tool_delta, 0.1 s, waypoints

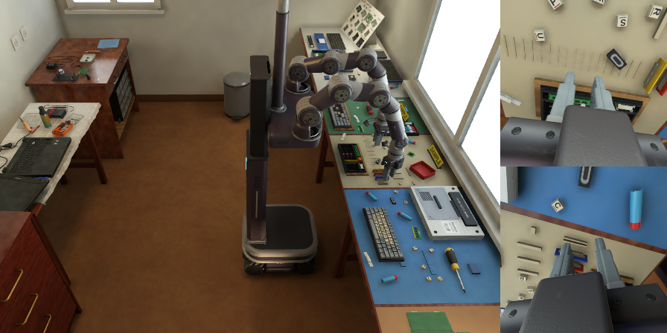R 677 1338 1453, 0 100 1, -88 1 -48, 31. L 683 1338 1722, -1 100 1, 2 1 -100, 25. Base. Camera 1435, 0 66 75, 100 0 0

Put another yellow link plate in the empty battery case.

R589512499500501483500 L498591499499501500500 B500501500
